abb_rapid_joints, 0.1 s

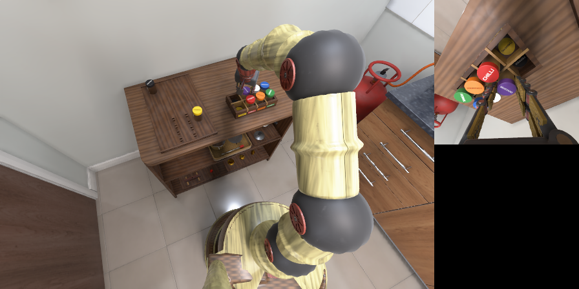R joints -7 12 33 84 -19 31 43, 712 35 848, 36 -13 -92, 36 93 1, 43. Torso joints 63. Camera 43 191 1535, 47 -1 -88, -2 -100 0
MoveAbsJ [-6.9,12.4,33.2,84.1,-19.4,31.3,43.0], vmax, fine, tool0;
g_MoveTo 43.5;
Set_torso [62.9];

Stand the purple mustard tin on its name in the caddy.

MoveAbsJ [-6.9,12.6,33.5,84.1,-19.7,30.7,43.4], vmax, fine, tool0;
g_MoveTo 36.7;
